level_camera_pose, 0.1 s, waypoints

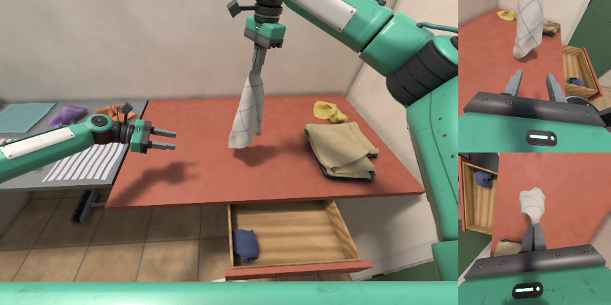R 82 244 552, -9 100 -3, -49 -1 87, 2. L -197 448 454, 92 37 15, 16 0 -99, 49. Base. Head 0 48. Camera 1444, 0 75 67, 100 0 0
R520561388491600497451499587002 L451612363592537515516500401049 B500500500 E500500

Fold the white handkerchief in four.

R519557386488599496459498591005 L452612364593532516517500401049 E496500
